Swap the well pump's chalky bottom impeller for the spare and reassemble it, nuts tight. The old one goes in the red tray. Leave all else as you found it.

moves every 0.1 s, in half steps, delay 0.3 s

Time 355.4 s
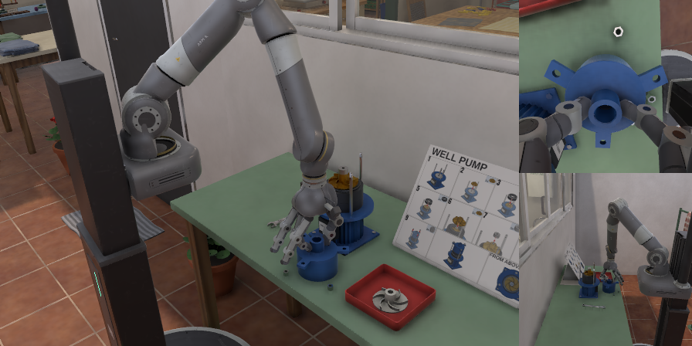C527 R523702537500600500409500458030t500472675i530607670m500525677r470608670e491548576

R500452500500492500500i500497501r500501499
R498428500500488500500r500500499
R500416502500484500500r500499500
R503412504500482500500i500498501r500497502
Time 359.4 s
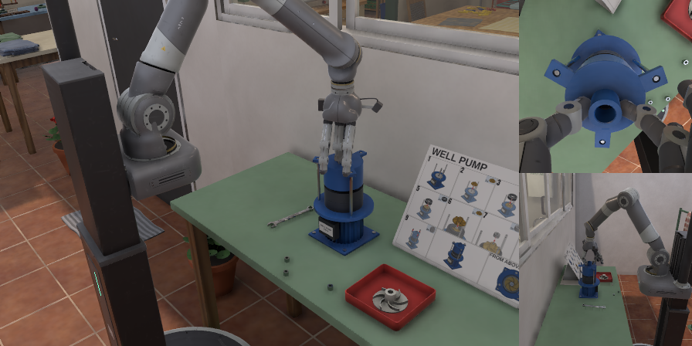C527 R546659575500600500464500407030t500472675i530594676m500525677r470594676e467532590

hold
R500496500
hold
hold
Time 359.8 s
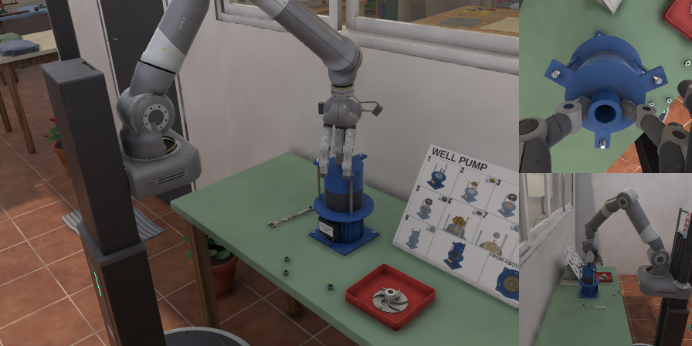C527 R546659575500600500464500407030t500472675i530594676m500525677r470594676e467533591

hold
R500500500t500517494m500474490
R500502500t500507498m500489497
Rt500499500m500501500
Rt500498500m500502500
Rt500497500m500503500
Rt500496500m500503500
Rt500491500i500513494m500509500r500513494
Ri500520489m500508500r500519489
R498500500t500495500i500523486m500508500r500519489
Rm500505500r500514490
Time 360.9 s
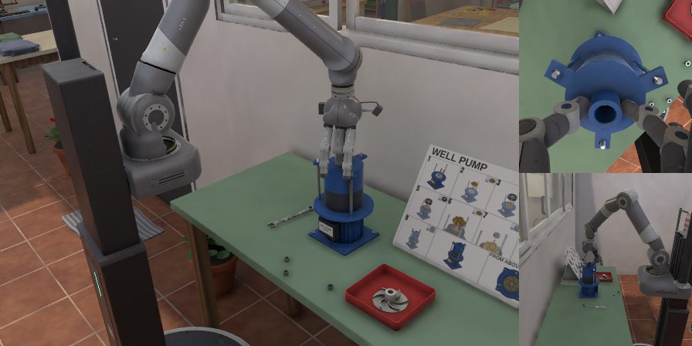C527 R546660575500600500464500407038t500468675i530595676m500529678r470595676e467533591

Ri500512491m500504501r500513490
Ri500507494r500510492
R500498500
R500486500i500503497
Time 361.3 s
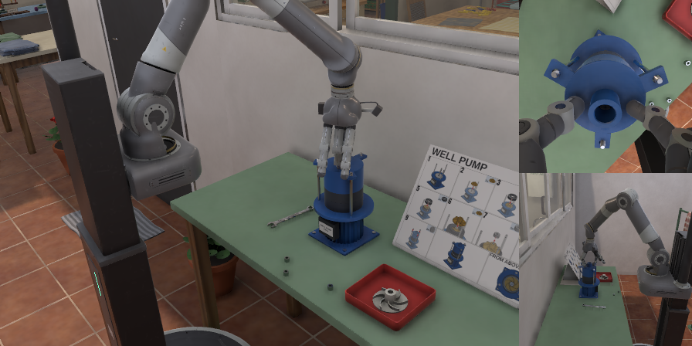C527 R546660575500600500464500407052t500462675i530618663m500537678r470616664e467533591

R500468500m500499500
R500458500m500498500
R500460498
R500476498
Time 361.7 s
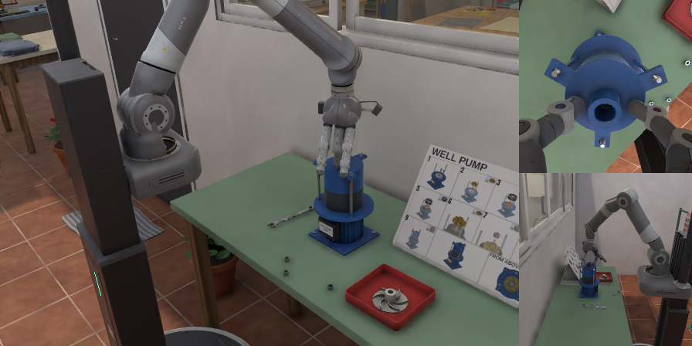C527 R546657575500600500465500407054t500462675i530624658m500539678r470624657e465531590

R500492500
hold
hold
hold
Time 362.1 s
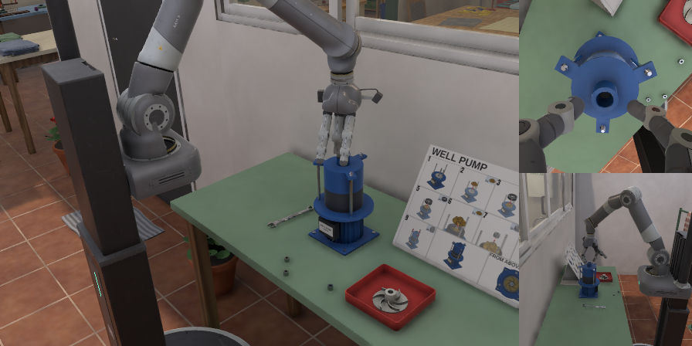C527 R546650575500600500464500407052t500462675i530625657m500537678r470624657e463530589

Rt500494502m500505501
Rt500478506m500521504
Rt500462505m500538503
Rt500451499m500544499
Rt500463496m500535496
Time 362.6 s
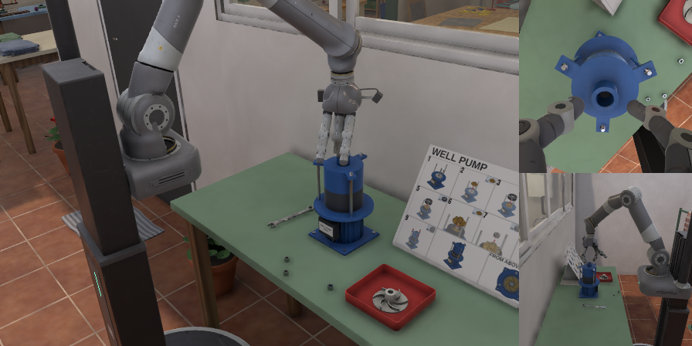C527 R546651575500600500464500407063t500457678i530625657m500543680r470624657e463530589

hold
Rt500491496
Rt500496498
R500498498500498500500t500500498m500498499
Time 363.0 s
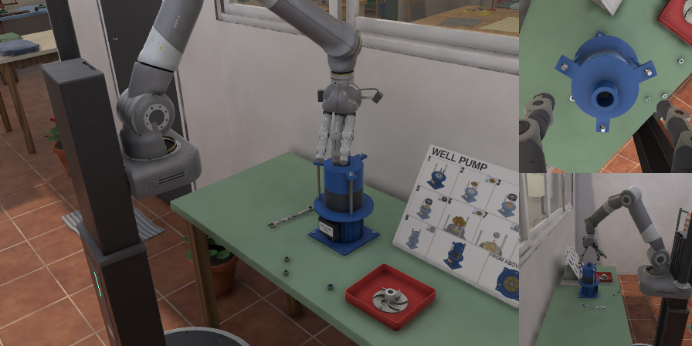C527 R546651575500600500464500407149t500413679i530625657m500586680r470624657e463530589

R495488482500476500500t500509499m500490499
R491478463500448500500t500511499m500489499
R483494440500428500500t500511500m500489500
R479524424500418500500t500509500m500488500
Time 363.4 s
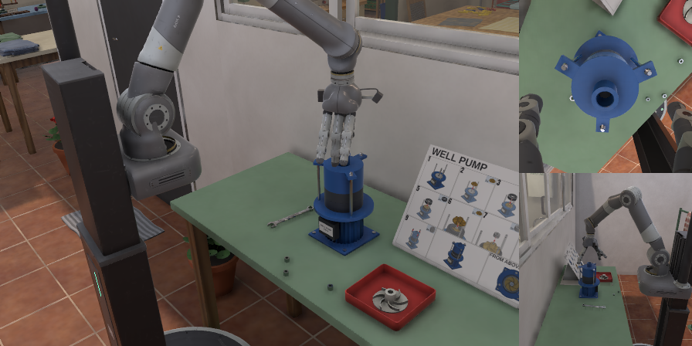C527 R546650574500600500472500404151t500412676i530625657m500586679r470624657e462529587

R479546422500414500500t500508500m500488500
R479554424498412500500t500506500m500488500
R479556426498412500500t500506500m500488500
R480558428500414500500t500506499m500488500
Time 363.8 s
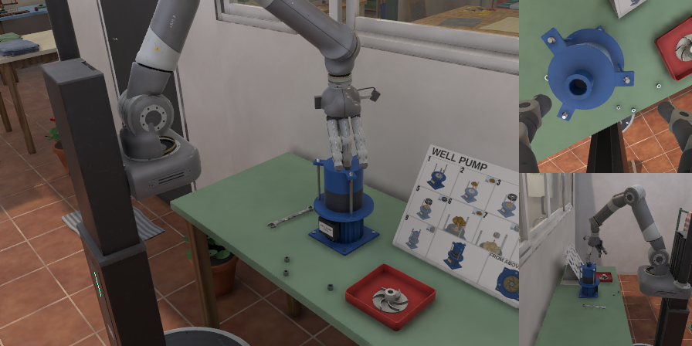C527 R542653559500600500531500405124t500424676i530625657m500571678r470624657e463527578

R480562428500414500500t500507499m500488500
R480562430500414500500t500508499m500488500
R480564434500414500500t500509500m500488498
R483568436500414498500t500509500m500488493
